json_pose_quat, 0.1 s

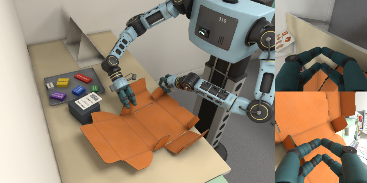R 493 -91 104, 1 80 -60, 18 59 79, 0, tips 18 -7 131, 19 6 131, -19 8 131, -19 -5 130. L 236 -139 79, -4 -80 -60, -6 60 -80, 0, tips 19 7 130, 19 -6 130, -19 -7 131, -19 5 130. Base. Camera 966 541 858, -48 -59 -65, -79 61 3
{"right": {"position": [0.493, -0.091, 0.104], "rotation": [0.036, -0.081, -0.892, -0.443], "gripper": 0.000, "thumb": [0.018, -0.007, 0.131], "index": [0.019, 0.006, 0.131], "middle": [-0.019, 0.008, 0.131], "ring": [-0.019, -0.005, 0.130]}, "left": {"position": [0.236, -0.139, 0.079], "rotation": [0.033, 0.016, -0.894, 0.446], "gripper": 0.000, "thumb": [0.019, 0.007, 0.130], "index": [0.019, -0.006, 0.130], "middle": [-0.019, -0.007, 0.131], "ring": [-0.019, 0.005, 0.130]}, "base": [0.000, 0.000, 0.000]}

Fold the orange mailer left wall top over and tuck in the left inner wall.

{"right": {"position": [0.458, -0.090, 0.107], "rotation": [0.019, -0.042, -0.893, -0.448], "thumb": [0.018, -0.004, 0.130], "index": [0.019, 0.003, 0.129], "middle": [-0.019, 0.004, 0.129], "ring": [-0.019, -0.003, 0.130]}, "left": {"position": [0.264, -0.136, 0.090], "rotation": [0.049, 0.024, -0.893, 0.447], "thumb": [0.019, 0.004, 0.129], "index": [0.019, -0.002, 0.129], "middle": [-0.019, -0.003, 0.129], "ring": [-0.019, 0.003, 0.129]}}
